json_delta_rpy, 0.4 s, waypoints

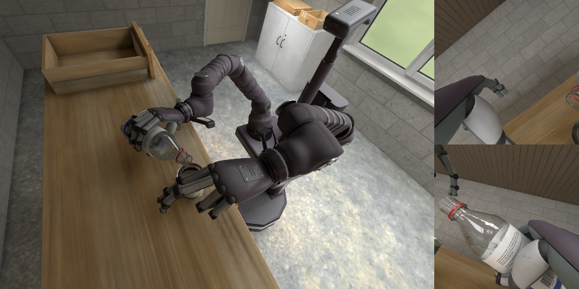R 764 132 507, 76 45 -46, 51 2 86, 27, tips 16 22 138, 21 67 140, 4 62 140, -12 70 135, -27 83 120. L 710 355 591, 64 -4 -77, -77 5 -64, 114, tips 15 24 137, 24 -110 141, 6 -109 141, -9 -32 71, -22 -32 63. Camera 770 497 973, -34 -52 -79, -90 43 10

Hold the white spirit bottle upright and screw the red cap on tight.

{"right": {"position": {"x": -1.0, "y": -0.2, "z": 0.2}, "rotation": {"roll": -0.6, "pitch": 0.3, "yaw": 0.0}, "grip": 0.11, "thumb": {"thumb_x": 1.8, "thumb_y": 23.8, "thumb_z": -5.4}, "index": {"index_x": -1.0, "index_y": -18.1, "index_z": -4.3}, "middle": {"middle_x": 0.1, "middle_y": -4.6, "middle_z": -1.8}, "ring": {"ring_x": -0.1, "ring_y": -3.2, "ring_z": -1.2}, "little": {"little_x": -0.5, "little_y": -1.6, "little_z": 0.1}}, "left": {"position": {"x": -0.2, "y": -0.6, "z": 0.3}, "thumb": {"thumb_x": -0.1, "thumb_y": -0.1, "thumb_z": 0.1}, "index": {"index_x": -0.1, "index_y": 0.6, "index_z": 0.0}, "middle": {"middle_x": -0.1, "middle_y": 0.5, "middle_z": 0.0}, "ring": {"ring_x": 0.0, "ring_y": 0.3, "ring_z": 0.5}, "little": {"little_x": 0.6, "little_y": 0.4, "little_z": 0.6}}}
